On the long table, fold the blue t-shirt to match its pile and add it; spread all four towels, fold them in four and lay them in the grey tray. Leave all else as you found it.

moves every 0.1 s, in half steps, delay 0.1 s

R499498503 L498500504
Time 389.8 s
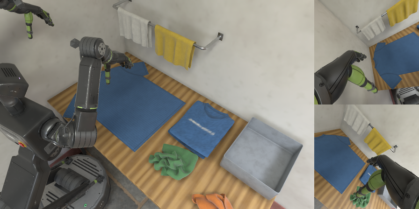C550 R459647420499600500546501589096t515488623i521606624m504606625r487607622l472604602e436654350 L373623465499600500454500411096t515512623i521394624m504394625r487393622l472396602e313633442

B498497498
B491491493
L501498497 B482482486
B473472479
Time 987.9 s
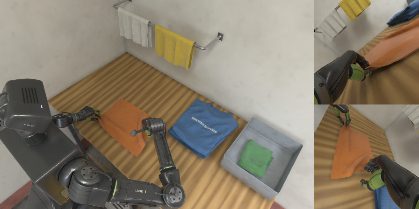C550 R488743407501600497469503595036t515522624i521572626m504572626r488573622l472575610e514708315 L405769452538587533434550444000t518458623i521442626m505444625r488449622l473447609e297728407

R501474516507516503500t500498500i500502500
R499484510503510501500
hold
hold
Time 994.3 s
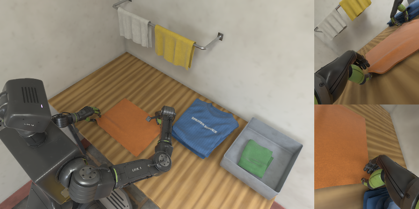C550 R505770438506599484468517593023t514528625i521566625m504566626r488567622l472568610e503714350 L405769452538587532435550443021t515472624i521435625m504435625r487435622l472433609e297728406

R497470495503508501500t501495500i500505500m500505500r500505500l500505500 L497492495498500501500t500505500i500494500m500494500r500494500l500494500
R492460491504514502500 L493484490498500504500t500504500i500496500m500496500
R487454484506522501500t500495500i500504500m500504500r500504500l501505500 L490476488496500505500t500506500i500495500m500495500r500495500l500494500
R482448480507526503500t500495500i500504500m500504500r500504500l501505500 L488468489494500506500t500505500i500496500m500496500r500496500l500495500
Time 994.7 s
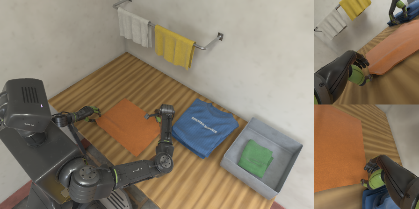C550 R503762437504599487478514597034t515523625i521571625m504571626r488572622l472573610e506712346 L404766451536588531434548442033t515477624i521429625m504429625r487428622l472426609e295724409

R481450474507528503500t500495500i500504500m500505500r500504500l500505500 L490462492494500509500t500506500i500495500m500495500r500495500l500495500
R480454473506530501500t500496500i500504500m500504500r500504500l500504499 L503454501490500511500i500496500m500496500
R479462471506530501500t500496500i500504500m500504500r500504500l500504499 L517450511487500513500t500505500i500495500m500495500r500496500l500496500
R476466470506530501500t500497500i500503500m500503500r500504500l500503500 L528448520488500515500i500497500m500497500r500497500
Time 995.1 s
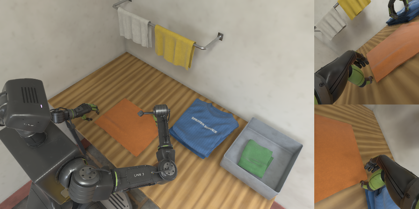C550 R499753432501600491497509599043t515518625i521576625m504576626r488576622l472578609e509712338 L403759450531592525431540439043t515482624i521424625m504424625r487424622l472422609e296717422

R476470470506530501500t500496500i500504500m500504500r500504500l500504500e510496475 L534450526488500515500t500504500i500496500m500496500r500496500l500496500
R478476469503530501500r500503500 L536456529488500515500
R480482470503530501500t500497500i500503500m500503500r500503500l500503500 L535466527488500515500t501503500i500497500m500497500r500497500l500497500
R481486474504526499500 L535474525489502512500
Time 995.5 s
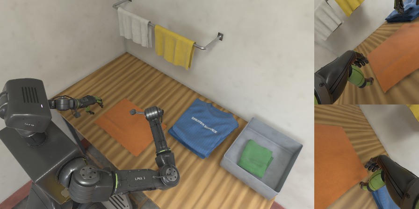C550 R494747426499600494522506597052t515514625i521580625m504580626r488581622l472583609e510712333 L411749457518597516427524436052t515487624i521420625m504419625r487419622l472417610e308717437

R483488478504524499500t500498500i500502500m500502500r500502500l500502500 L535480525490502511500i500498500m500498500r500498500l500498500
R484490479503522501500 L535482525490500511500t500501500
R485492481503520501500t500498500i500502500m500502500r500502500l500501500 L534486523490500511500t500502500r500498500
R486494483502518499500 L531488522492500510500i500499500m500499500
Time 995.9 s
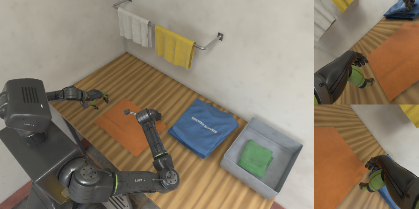C550 R490746422499600497538503592055t515512625i521582625m504582626r487583622l472585609e510714331 L418746463510599508425513435056t515488624i521418625m504418625r487417622l472415610e321722444

R487494484502518499500t500498500i500502500l500501500 L530490521493500507500i500499500m500499500l500499500
R488494486502516499500 L529490519493500507500
R491496487503516501500t500498500m500501500r500501500l500501500 L528492520493500507500t500501500i500498500m500499500r500499500l500499500
R491498487503514501500 L525494520495500508500m500499500
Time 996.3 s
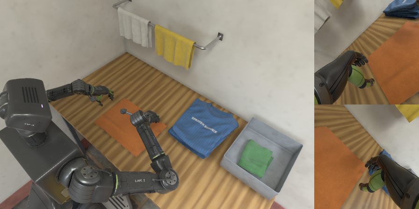C550 R488745419500600499550501587059t515510625i521584625m504583626r487584622l472586609e509715332 L424745467504600502425504434058t515490624i521417625m504417625r487416622l472414609e332723448

R492498488502512499500 L524496518494500506500
R493496493502508499500 L515498509
hold
L499496498
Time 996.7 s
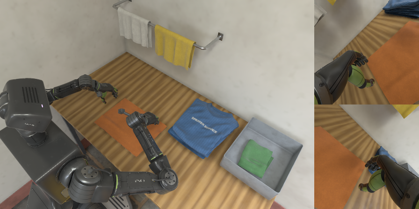C550 R487745418500600500556500583060t515509625i521584625m504584626r487584622l472587609e508716332 L428745470501600499424500434059t515490624i521416625m504416625r487416622l472414610e338724450

hold
hold
L500498500501500502500
hold
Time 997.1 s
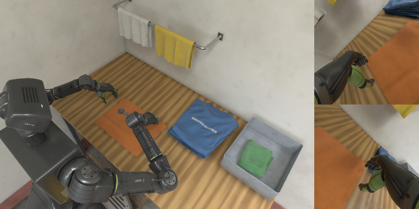C550 R487745418500600500555500583060t515509625i521584625m504584626r487584622l472587609e508716332 L428744470500600500425500434059t515490624i521416625m504416625r487416622l472414610e338724450

L501498497500500500500
hold
hold
hold
R502512499498502501500 L500510500500498500500
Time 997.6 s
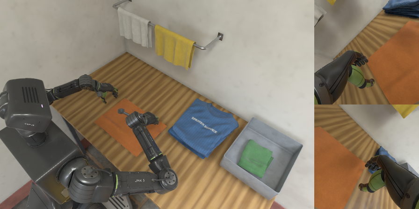C550 R487745418500600500555500583060t515509625i521584625m504584626r487584622l472587609e508716332 L428745470500600500425500434059t515490624i521416625m504416625r487416622l472414610e338724450

R503528501498504501500 L500524500500496500500i500501500
R503538501500504500500 L500534500500494500500
R504542499500506500500t501501500i500499500m500499500e496512493 L500540500500494500500
R506546501500508500500i499500500m500500499 L503546501502494499500
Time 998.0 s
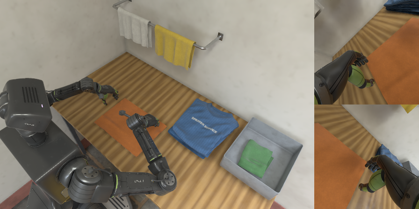C550 R488752418500600499558501581060t515509625i521584625m504584626r487585622l472587609e507719331 L428751470500600499427500432059t515490624i521416625m504416625r487416622l472414610e337726448

R504552502500508500500m500499500r500499500l500499500 L503552501503492501500t500499500m500501500r500501500
R501556502500506500500 L500552500501492502500
R502556499500506500500 L499550498500492500500
R502552499503506501500i501500500 L499548498
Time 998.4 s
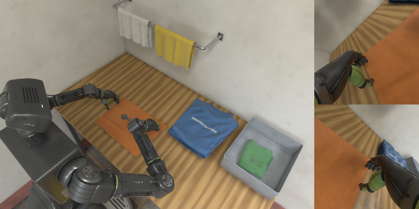C550 R488765419500600499562501578059t515510625i520584625m504583626r487584622l472586609e504724330 L428763471500600500431500428058t515490624i521416625m504417625r487416622l472414610e337731444

R499544498502504499500 L501542497500496500500
R499536498500504500500 L501534497500496500500e499506491
R499528498 L500526500
R501518497 L497516499
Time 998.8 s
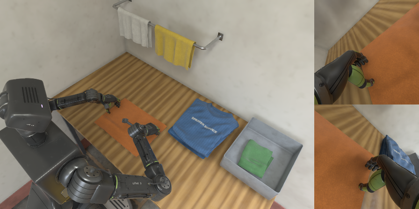C550 R488773419500600499564501576058t515510625i521584625m504583626r487584622l472586609e502727329 L428771471500600500433500426058t515490624i521416625m504417625r487416622l472414610e336733442

hold
hold
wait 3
L502498499
R499502498 L502502499
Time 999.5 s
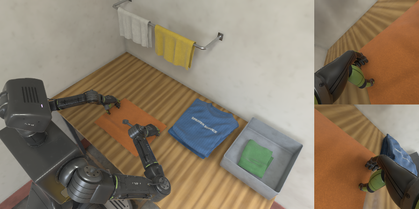C550 R488774419500600499564501577058t515510625i521584625m504583626r487584622l472586609e502728329 L428772471500600500433500426058t515490624i521416625m504417625r487416622l472414610e336733442

R499506498 L499504498
R499506498 L499506498
R499504498 L499504498
R499506498m500501500 L501504497
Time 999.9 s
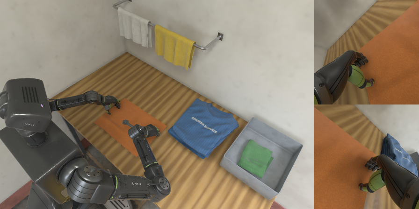C550 R488775419500600499564501576058t515510625i521584625m504583625r487584622l472586609e501728328 L428773471500600500433500426058t515490624i521416625m504417625r487416622l472414610e336733441

R499508498t500501500 L499506498
L499506498m500499500
Rt500503500i500498500m500499500r500494500l500494500 L499506498t500495500i500502500m500501500r500506500l501507500
R501506497t501511500i500494500m500496500 Lt501488499i500506500m500503500
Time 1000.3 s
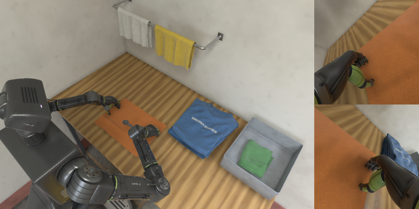C550 R488775419500600500564500576059t515510624i521584625m504583625r487584622l472585609e501728329 L428774471500600500433500426058t515490624i521417625m504417625r487416622l472414610e336734441

Rt501519498i499490499m500494499 Lt501481498i500510500m500505500
Rt501522497i499489499m501493499r500497500l500498500 Lt501482498i500510500m500506500r500503500l500502500
Rt501519496i500489498m500492499r500495500l500495500 L498506497t501485498i500510499m500507500r500504500l500504500
Rt501509498i500492499m500493500r500492500l500493500 Lt500494499m500506500r500507500l500506500
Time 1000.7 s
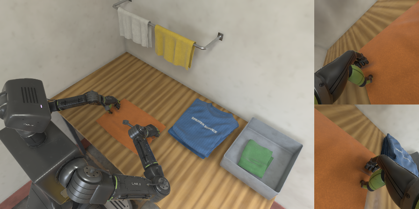C550 R489776419500600500564500577029t516530622i521572624m504576624r487576622l472578609e501728329 L429774471501600500433501426031t516471622i521425625m504423625r487424622l473422610e336734441

Rt500501500i500495500r500492500l500492500 L497506495t500499500m500505500r500507500l500507500
Rt499496502i500499501m500497501r500494500l500494500 Lt499503501m500504500r500506500l500506500
R498504497t499495502m500498501r500495500l501495500 Lt499505501r500504500
R498506497t499495502m500498501r500496500l501496500 L497506495t499505502i500501501r500503500l500503500
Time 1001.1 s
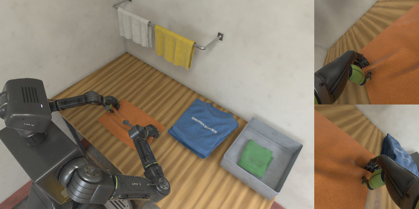C550 R489776419500600500564500576024t516530623i521569625m504570624r488568622l472570609e501728329 L429774471501600501433501426026t516470622i521429624m504428624r487431622l473429610e336734441

Lm500501501
Rt500496501r500498500l500498500 Lt500504501
Rt500496501 Li500499500m500500501
Rt500494501i500502500m500501500r500503500l500503500 Lt500505501r500498500l500497500
Rt500492501i500504500m500503500r500507500l500507500 Lt500506501i500498500m500499500r500495500l500495500
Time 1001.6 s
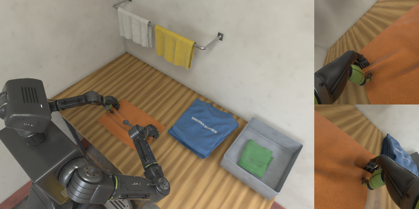C550 R489776419500600500564500576025t516529623i521569625m504569625r488565622l473567609e501728329 L429774471501600501433501426029t515473623i521429625m504429625r487433622l473431610e336734441

Ri500504501r500508500l500508500 Lr500494500l500494500
Rt499492501i500504501m500504501 Lt500506501
Rt499492501 Lt500506501i500498501m500499501
Rt500500501i501500500m500501501r500495500l500495500 Lt500499500i499500500r500505500l500506500
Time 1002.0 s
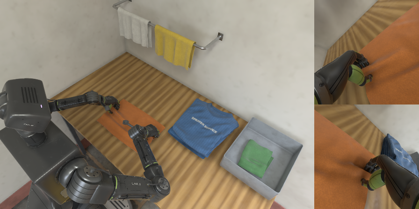C550 R489776419500600500564500576033t515524624i521572625m504572625r487573622l473575609e501728329 L429774471501600500433501426033t515476624i521429625m504428625r487427622l473425610e336734441

Rt500506499i500497499m500499500 Lt500493499i500503500m500501500r500506500
Rt501512498i500494499m500498500 Lt501488498i500505499m500502500
R499506496t501514497i500493499m500497500 L498506497
Rt501515496i500493498m500496499r500499500l500499500 L498506497t501486496i500508498m500505499r500502500l500501500
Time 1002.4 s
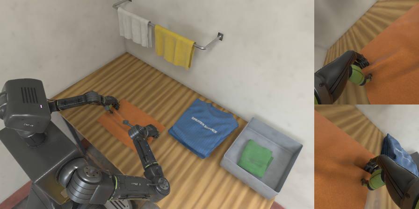C550 R489776419500600500564500577021t516533622i521568624m504570624r488567622l472570609e501728329 L429774471501600500433501426022t516467623i521432625m504429625r487433622l473431610e336734441

Rt501512496i500493498m500495499r500498500l500498500 Lt501488496i500508498m500505499r500502500l500502500
R498506497t501509498i499493499m500496500r500497500l500497500 Lt501489496i500508498m500505499r500503500
Rm500497500l500497500 Lt500493498i500506499l500502500
R497506495m500497500r500498500l500497500 L497506495m500503500l500502500
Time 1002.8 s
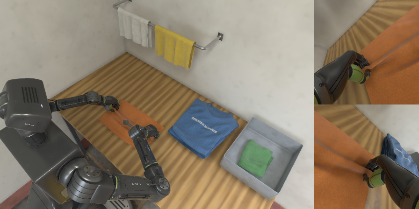C550 R489776419500600500564500576007t516542620i521563624m504565623r488565622l472567609e501728329 L429774471501600500433501426009t517459620i521436624m504433624r487435622l473433610e336734441

Rt500505498i500495499m500497500r500497500l500497500 Li499506499r500501500
Rt500502499r500497500l500497500 L498506497t500495499m500503500r500502500l500502499
Rt500500501i500497500m500499501r500497500 Lt500497499
Rt500505499i500494499m500498500 Lt500494498i500507498m500503499r500502500l500502500
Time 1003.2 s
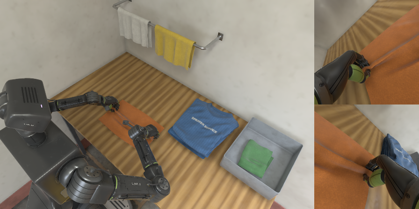C550 R489776419500600500564500576006t516541621i521562624m504563624r488561622l472563609e501728328 L429774471501600500433501426007t517459621i520437624m504435624r487438622l473436609e336734441

Rt501508497i500493498m500497500l500499500 Lt500493498m501503500
Rt501509497i500492498r500498500l500498500
Rm500497500 Li500507499l500501500
Lt500492497i500508498m500503499r500501500l500501500
Rt501509497i500491498m500497500r500499500l500499500
Rt501510496m500496499r500499500 L497508495i500508498m500504499r500502500l500501500
Rl500499500
Rr500499500l500499500 Lt500492497
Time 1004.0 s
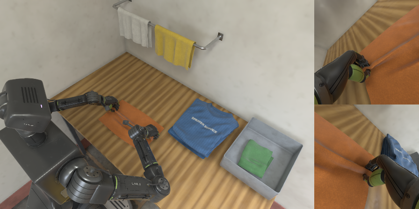C550 R489776419500600500564500576004t516542622i521561625m504561624r488558622l472560609e501728329 L429774471501600501433501426006t517458621i521438625m504437624r487440622l472438609e336734441

Ri499491497r500499500 Li499508498l500501500
Lt500491497
L497506495
Li500509498
Lm500504499r500501500l500501500
R498506494 Li500509497
Lt500491496i500509497
Lm500504499r500501500
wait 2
Lt499491497
R498502497500500500500 L498502497
R498488497502500499500 L496490498502500499500
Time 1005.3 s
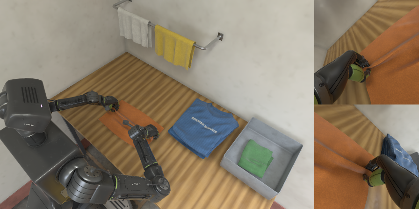C550 R489776419500600500564500577004t516542621i520561625m504561624r488558622l472560609e501728328 L429774471501600500433501426004t518457621i521439625m504438624r487441622l472440609e336734441

R499476498502500496500 L497476499503500498500i499509497r500501500l500501500
R499464503506500494500t501510496 L498464504505500497500t499491496m500504499
R499458506507500496500 L499458506507500496500
R502454506507500496500 L503454508507500493500
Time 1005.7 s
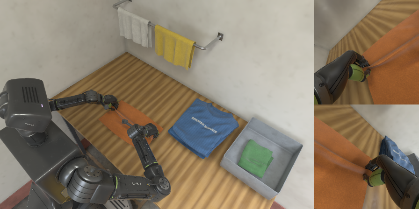C550 R488770420503600503564496577003t516543621i520561625m504561624r488558622l472560609e502727329 L428769472503600503433504426003t518456621i521439625m504438624r487442622l472440609e335732442

R504452509507500493500 L505450511507500493500m501504499
R504450514509502492500 L504450514508500495500
R505448516511500491500 L504450517509500492500
R507450517514500488500r500499500e508486512 L506450520513500487500i500510497
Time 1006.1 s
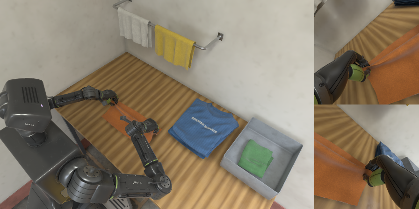C550 R490759424509599510564486576003t516543621i520561625m504561624r488558622l472560609e503725331 L430757476509599510433513427002t518456621i521439625m504438625r487442622l472441609e335730444

R509452521517500486500m501497499e508488512 L508450523516500485500
R509454525519498485500e505490511 L510454527519502485500
R511458528517498486500 L511458528517502486500t499491497
R515462531516500487500 L514462532515500486500r500501500
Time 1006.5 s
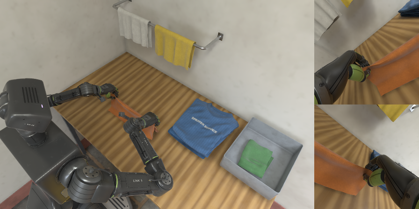C550 R492749430519596523561470574003t516543621i520562625m504561624r488557622l472560609e504723334 L432748482520596522435529430002t518456621i521439625m504438625r487442622l472441609e333729445

R514468529516500487500 L515468531513500487500
R513472527514498488500i500490497 L515474526513500487500m500505499l500501500
R514476525512498490500l500499500 L512476526512500490500t499491496m500505498
R514478522511500491500 L511480524511500491500
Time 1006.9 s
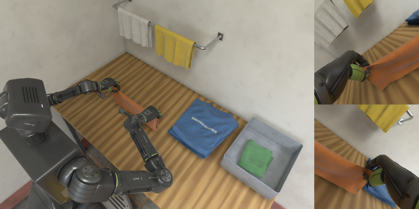C550 R496744436526591531558459571003t516543621i521562625m505561624r488557622l472560609e504722336 L436742488527591530438540433002t518455621i521438625m504439625r487443622l472441609e334729445

R509484518510500493500m500496499 L510482520509502492500i499511496r500501500
R504490509 L505490508
hold
Rt501510497
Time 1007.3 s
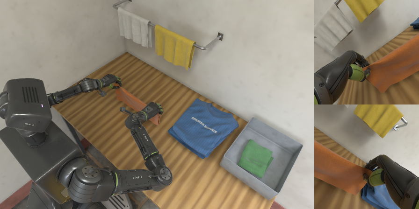C550 R497741440529589536556454569003t516543621i521562625m504560625r488557622l472559609e503722337 L437740492531589534439546436001t518455621i521438625m504439625r487444622l472441609e335729445

hold
hold
Ri499488496m500495498r500499500l501499500
Rt501510496
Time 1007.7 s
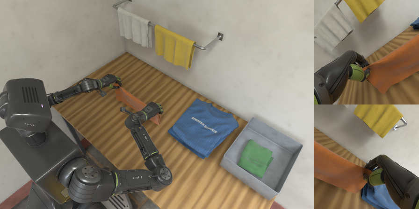C550 R497741440529589536556454569003t517544622i521563625m504561625r488557622l472559609e503722337 L437740492531589534439546436001t518455621i521438625m504439625r487444622l472441609e335729445

hold
R501498497r500499500
hold
hold
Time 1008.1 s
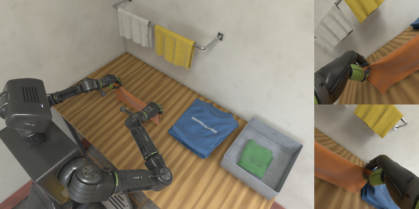C550 R498741440529589536556454569002t516544621i521563625m504560625r488556622l473558609e503722337 L437740492531589534439546435001t518455621i521438625m504439625r487444622l472441609e335729445

hold
hold
hold
hold
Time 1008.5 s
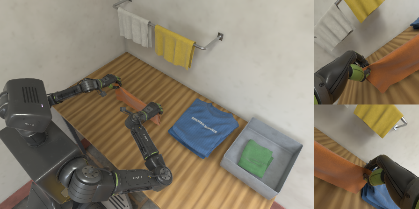C550 R498741440529589536556454569002t516544621i521563625m504560625r488556622l473558609e503722337 L437740492531589534439546435001t518455621i521438625m504439625r487444622l472441609e335729445

hold
hold
hold
hold
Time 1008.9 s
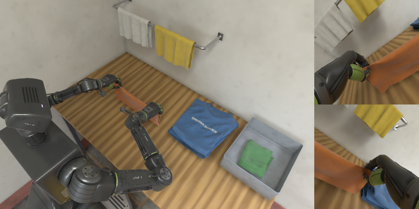C550 R498741440529589536556454569002t516544621i521563625m504560625r488556622l473558609e503722337 L437740492531589534439546435001t518455621i521438625m504439625r487444622l472441609e335729445

hold
hold
hold
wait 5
R498508494502500499500 L498506497503500498500
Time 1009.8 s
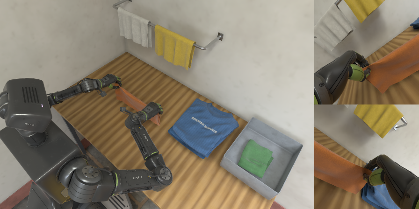C550 R498741440529589536556454569002t516544621i521563625m504560625r488556622l473558609e503722337 L437740492531589534439546435001t518455621i521438625m504439625r487444622l472441609e335729445

R497518492503500498500 L496516493504500495500
R496522491505500497500 L495522492504498495500
R493524490506500494500 L493522490504498495500
R492524488507500496500e494512487 L492524488504500495500
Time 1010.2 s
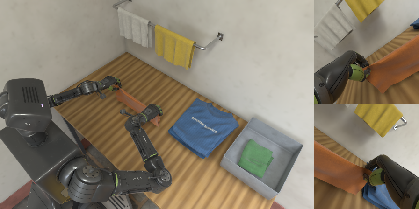C550 R497745439531587538555451568002t516544621i521563625m504560625r488556622l473558609e502725335 L437744491534587536441549436001t518455621i521438625m504439625r487444622l472441609e333732441

R491526487505500497500 L490526488507500496500
R489526483505500497500t501510496 L487526484507500496500e481512479
R484530479507500496500 L484528479505500497500
R482530476507500496500 L480528477504500495500
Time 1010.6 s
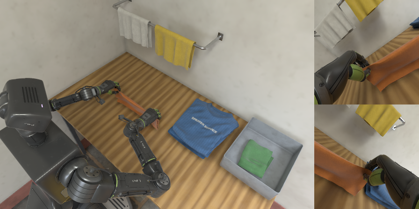C550 R495751436534585542553447566002t516544621i521563625m504560625r488556622l473558609e500729331 L434750489537584539442554439001t519455621i521438625m504439625r487444622l472441609e328735436

R481530474506502494500 L479530475506500494500
R479532475506502494500 L479532475507500496500
R479532475507500496500e487516480 L481534474507500496500
R481532474505500497500e490514480 L481532474506498494500
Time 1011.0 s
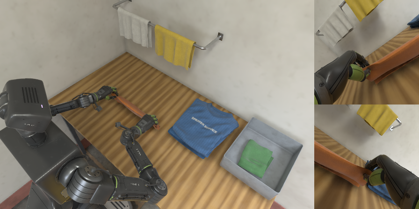C550 R490758431537581545551441563002t516544621i521563625m504560625r488556622l473558609e497734326 L430757484540581543444558441001t519455621i521438625m504439625r487444622l472441609e323739427

R481532474505500497500e488516482 L479530475504498495500
R479530475505500497500 L479528475504500495500
R482524476507500496500 L480524477507500496500
R483522478 L483524478505500497500
